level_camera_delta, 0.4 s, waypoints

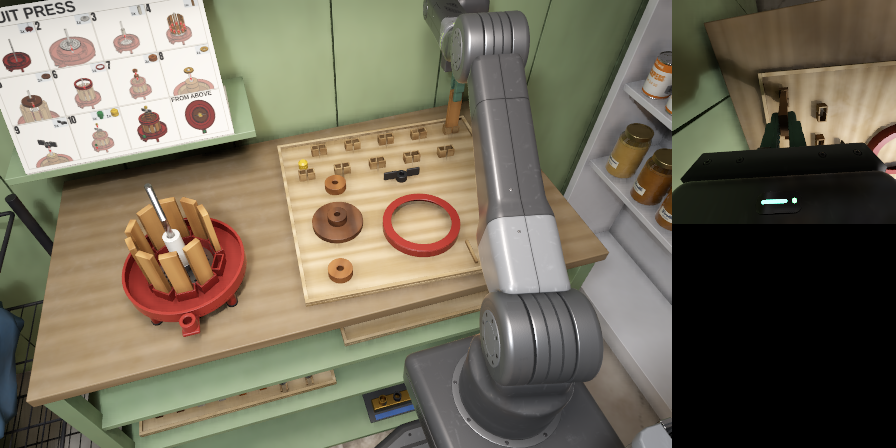R 268 708 1043, 0 100 0, 19 0 -98, 11. Base. Camera 833, -4 75 66, 100 5 0

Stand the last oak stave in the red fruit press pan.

R496468497500502500489 B500500500
